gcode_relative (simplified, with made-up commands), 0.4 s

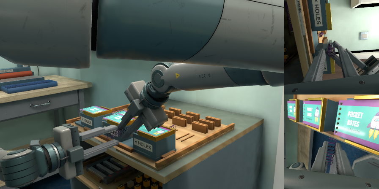R 488 61 82, 0 71 -71, 0 -71 -71, 20. L 449 63 78, 100 0 0, 0 7 100, 34. Base. Camera 42 -500 360, 67 71 -23, 72 -69 -3

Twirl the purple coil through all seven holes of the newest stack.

T1 G91 G1 X0.0 Y0.0 Z0.0 A0.0 B0.0 C0.0 S18.4
T2 G91 G1 X-0.5 Y0.1 Z0.2 A0.0 B0.0 C0.0 S18.1
